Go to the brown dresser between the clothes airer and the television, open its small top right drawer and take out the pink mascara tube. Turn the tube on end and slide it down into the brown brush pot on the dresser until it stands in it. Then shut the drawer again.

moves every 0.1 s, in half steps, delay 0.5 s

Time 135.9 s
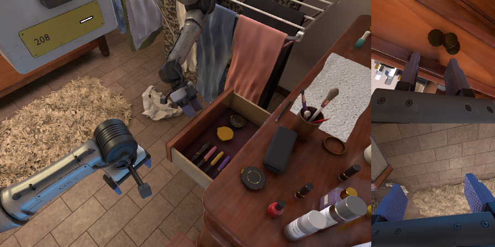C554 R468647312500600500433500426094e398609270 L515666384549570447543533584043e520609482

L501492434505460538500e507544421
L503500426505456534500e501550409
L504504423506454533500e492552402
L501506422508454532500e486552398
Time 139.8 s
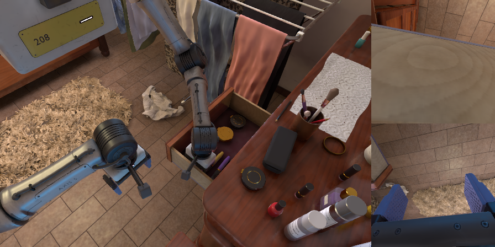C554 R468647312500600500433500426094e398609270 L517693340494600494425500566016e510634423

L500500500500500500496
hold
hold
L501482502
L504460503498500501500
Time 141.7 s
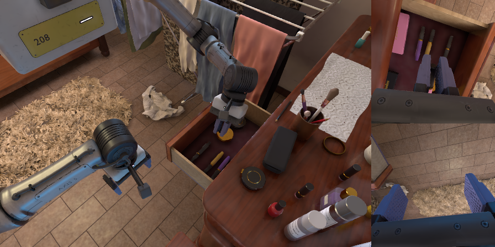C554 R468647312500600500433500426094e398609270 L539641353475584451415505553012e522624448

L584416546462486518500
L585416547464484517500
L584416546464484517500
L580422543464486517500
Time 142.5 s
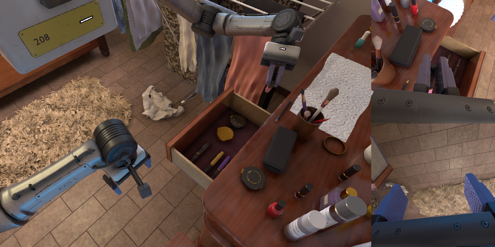C554 R468647312500600500433500426094e398609270 L572609371473542413405503531012e525617460

hold
hold
L500500500
L503500501498500501500
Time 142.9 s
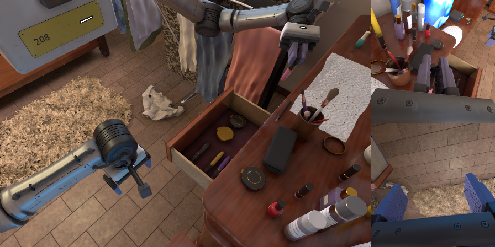C554 R468647312500600500433500426094e398609270 L583598377477524406403501524012e527615458

L512498496492498502500
L524494489483498502500
L539490484473496505500
L549488481467496506500
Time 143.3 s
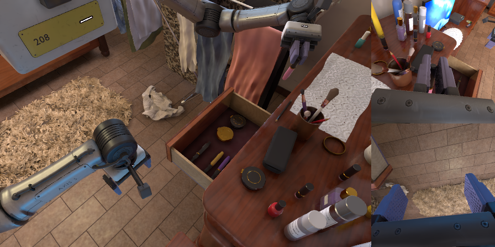C554 R468647311500600500433500426094e398609270 L583598377477524406403501524012e527615458

L552488479464494506500
L552488479464494506500
L547490477467494506500
L539496472472496506500
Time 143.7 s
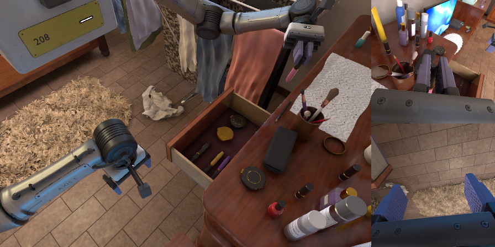C554 R468647312500600500433500426094e398609270 L588597375478513403403501523012e528617453

L524506460481496503500
L508516452489498501500
L499524455496498500500
L495528466
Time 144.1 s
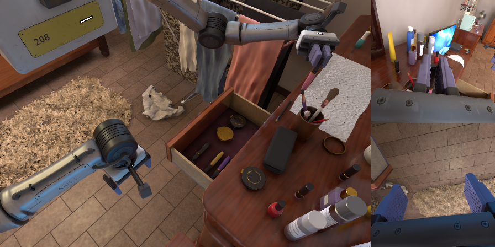C554 R468647312500600500433500426094e398609270 L598594371481488403402502519012e530617440

L496524480
L500518491
L501512497
hold
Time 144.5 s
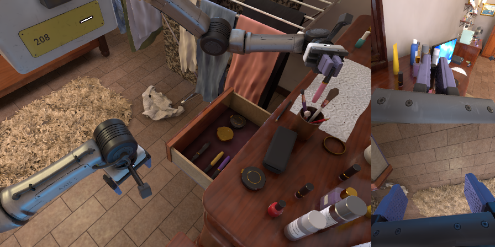C554 R468647311500600500433500426094e398609270 L601597362483477404401502517012e531616430

hold
hold
L499516498
L499532494
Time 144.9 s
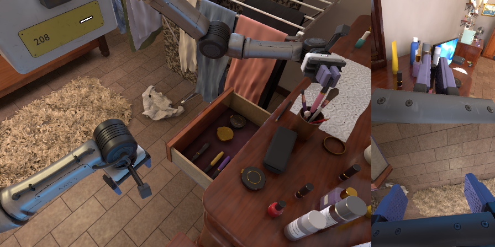C554 R468647312500600500433500426094e398609270 L601601359483478404401502517012e530617428

L497540490502502499500
L497534490504502498500
L500530491506500499500
L500526491506500499500
L500526491506500499500
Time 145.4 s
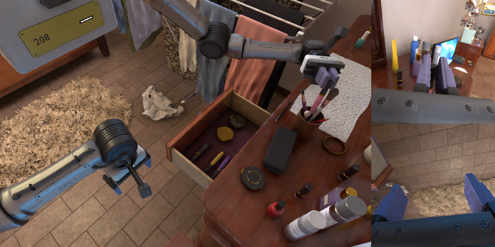C554 R468647312500600500433500426094e398609270 L601605359483478404401502517012e530617427

L498528492506500499500
L499530494506500499500
L499530494506500499500
L499530494
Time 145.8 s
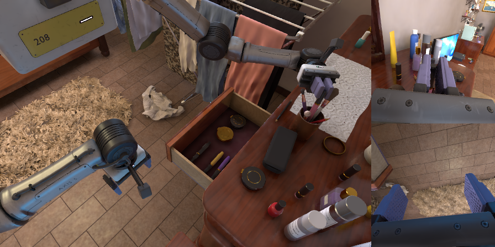C554 R468647311500600500433500426094e398609270 L600611357482481403402502518012e530617426

L500528496504500500500
L499524498
L499518498
L499514498
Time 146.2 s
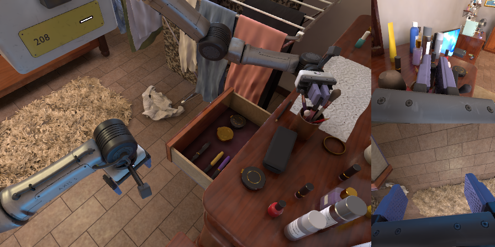C554 R468647311500600500433500426094e398609270 L600617355482485403402502518012e530616425

L499510498500500500510
L500506500500500500505
L498504501
hold
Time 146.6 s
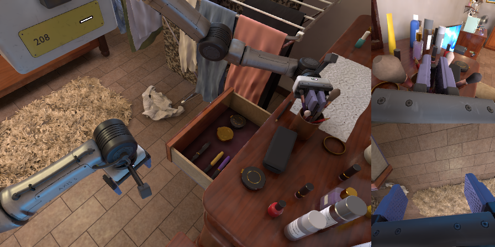C554 R468647312500600500433500426094e398609270 L600622354482487402402502518012e531616424

L498502501
hold
hold
hold
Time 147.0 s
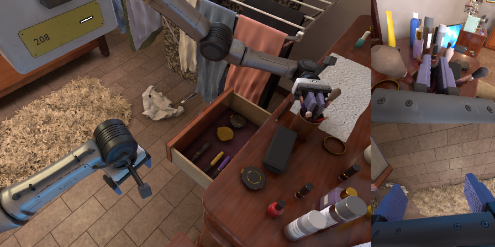C554 R468647311500600500433500426094e398609270 L600623354482487402402502518012e531616423

hold
L500498504
L501492511
L502480520
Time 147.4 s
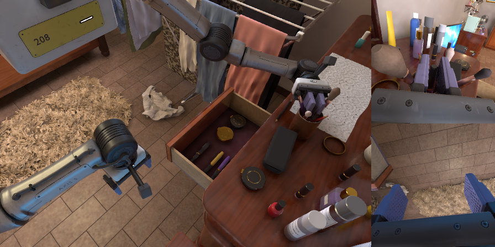C554 R468647311500600500433500426094e398609270 L600623354482487402402502518016e531616423

L505470527
L507462535506496499500
L507456542517494498500
L501458552529490498500
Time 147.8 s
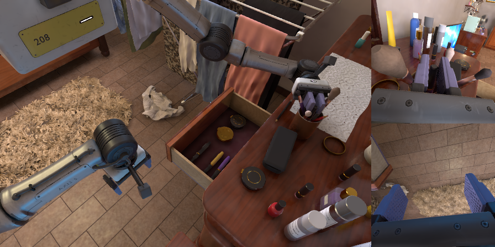C554 R468647311500600500433500426094e398609270 L600623355482487402402502518017e531616424

L490464558536486499500
L463478561534480500500
L431494562528476501496
L406512562522474502500
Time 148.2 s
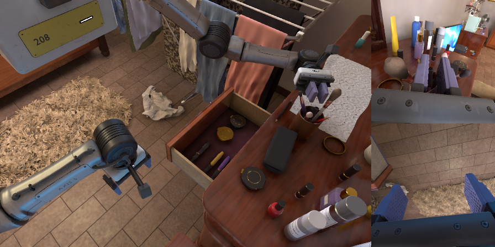C554 R468647311500600500433500426094e398609270 L601615362484492402401502515017e530617431

L393524558516476500500
L391542546509480500500
L394558535507486501500
L396572527505490502500
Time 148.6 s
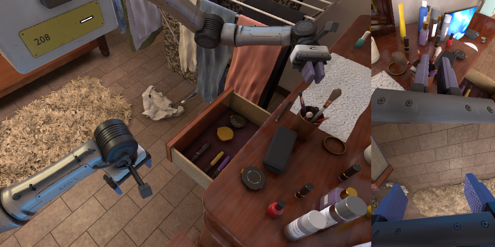C554 R468647311500600500433500426094e398609270 L594610374498516401400500502017e523622453

L397578524503492501500
L396582522503492501500
L394582523504492500500
L396580522504494500500
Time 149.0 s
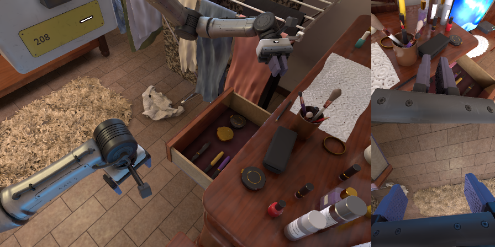C554 R468647312500600500433500426094e398609270 L572618385513525404401500487013e502629473

L398580521504492503500e373508509
L402584517504490503500
L403590509503488501500
L408594502503486501500
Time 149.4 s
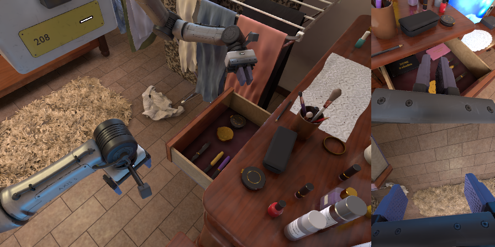C554 R468647311500600500433500426094e398609270 L548637390520528406402500480013e477634481

L414596497503486501500
L421596493500490500500
L431592490495494498500
L451576485492500498500
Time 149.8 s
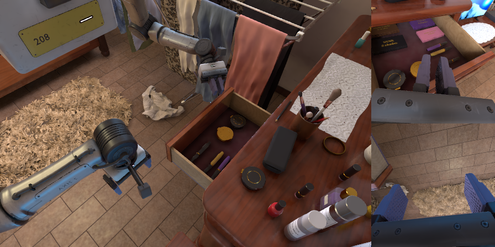C554 R468647311500600500433500426094e398609270 L530652393525530408404500473013e451635482

L473558480489506497500
L494534481491506496500
L508518485496504497500
L514506488
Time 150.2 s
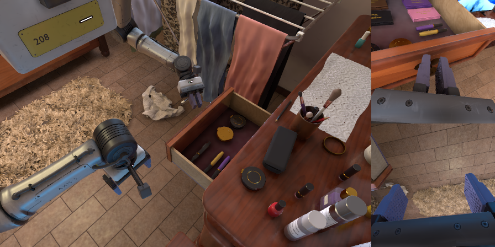C554 R468647312500600500433500426094e398609270 L513672392533530410406500466013e432635475

L515502490
L516500487
L522500481
L524500478
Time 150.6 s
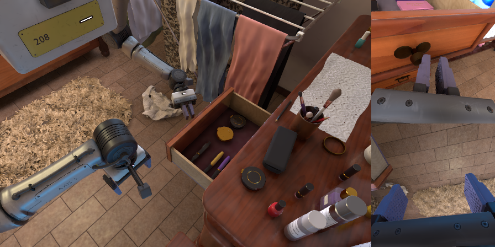C554 R468647311500600500433500426094e398609270 L510680389531523408405500468013e430638468

L526500477
L526500477
L528500476
L532500471
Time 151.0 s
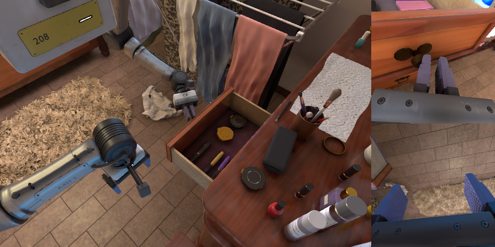C554 R467647312500600500433500426094e398609270 L512681387530524408405500469012e433639467

L537500468
L542500464
L543500461
L548500458
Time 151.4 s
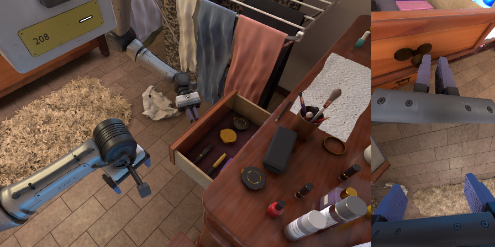C554 R467647312500600500433500426094e398609270 L515681385530524408405500469012e436640466

L550498455
L556498452
L558498448
L564498445
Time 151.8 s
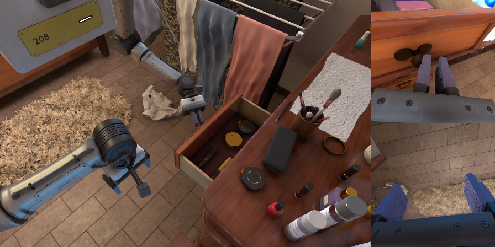C554 R467647312500600500433500426094e398609270 L521681379530524408405500469012e442643463

L564498442
L563498443
L560498447
L557498451
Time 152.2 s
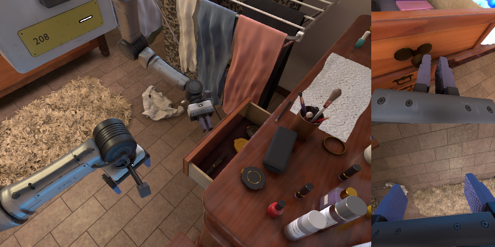C554 R467647312500600500433500426094e398609270 L529681372530524408405500469012e451646458

L554498453
L550498457
L546498459
L542498464
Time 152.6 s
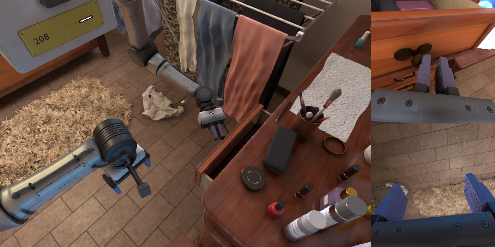C554 R467647312500600500433500426094e398609270 L540681362530524408405500469012e462648450

L539498467
L534498470
L531498474
L526498477
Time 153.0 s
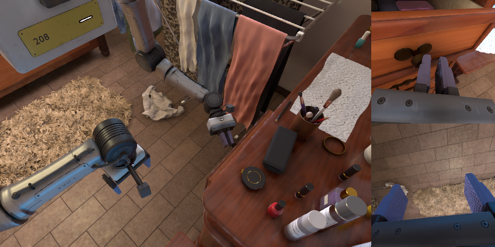C554 R467647312500600500433500426094e398609270 L548681354530524408405500469012e470648443

L524498480
L524498478
L526498477
hold
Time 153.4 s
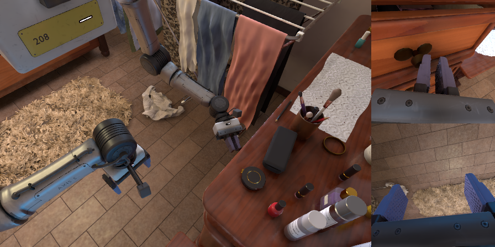C554 R467647312500600500433500426094e398609270 L553681351530524407405500470011e475648438

L523498479
L506498494
L483496514500498500540
L453482544501500502540
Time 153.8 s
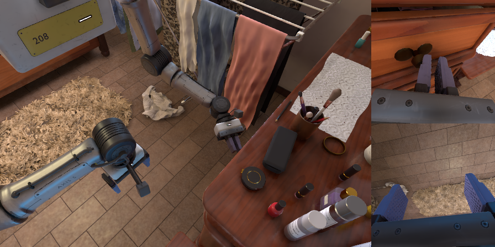C554 R467647313500600500433500426094e398609270 L553681351530524407405500470010e475648438

L423470569501500502540
L421462572501500502540e425494575
L438460554500500500540
L470472525499500498533
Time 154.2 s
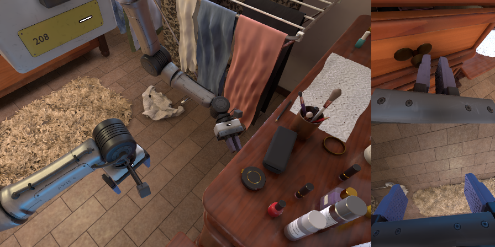C554 R468647311500600500433500426094e398609270 L552680351530523408405500469013e473648439

L490488507
L500498500
hold
hold
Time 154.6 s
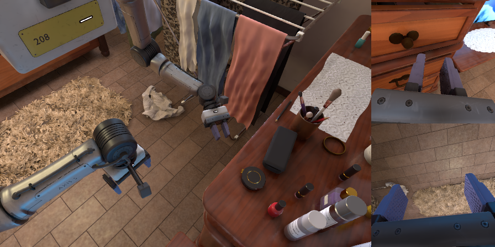C554 R467647312500600500433500426094e398609270 L537673364530524408405500469036e459647454

hold
hold
hold
hold
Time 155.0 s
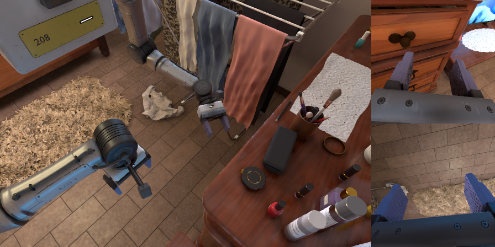C554 R468647311500600500433500426094e398609270 L536672365530524408405500469060e457647456

hold
hold
hold
hold
